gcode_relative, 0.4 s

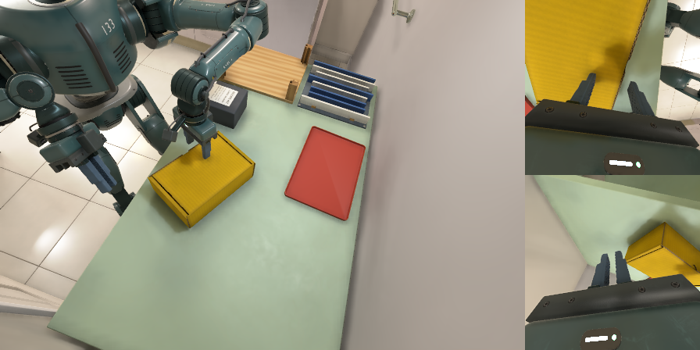R 419 -166 1019, 62 -1 -79, -55 70 -45, 12. L 423 70 948, 0 0 -100, -100 -1 0, 58. Base. Camera 804 -179 1554, -28 44 -85, 72 68 12

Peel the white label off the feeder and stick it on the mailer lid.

T1 G91 G1 X0.4 Y-0.1 Z0.6
T2 G91 G1 X56.5 Y29.3 Z74.6 A-9.4 B-0.5 C9.0 S58.1
